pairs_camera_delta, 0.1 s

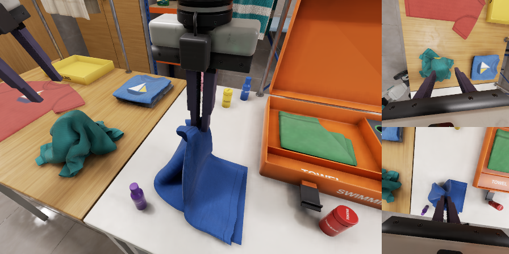R 18 -9 323, 1 72 70, 95 22 -24, 8. L -331 -93 396, 7 60 80, 17 -80 58, 60. Base. Head -5 42. Camera 1178, 0 -74 -67

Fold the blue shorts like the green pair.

R: position x=+21 y=-11 z=-19 rotation rx=+1.5 ry=-0.1 rz=-1.4 grip=-1 | L: position x=+0 y=+0 z=+0 rotation rx=+0.0 ry=+0.0 rz=+0.0 | base forward=+0 left=+0 turn_left=+0.0
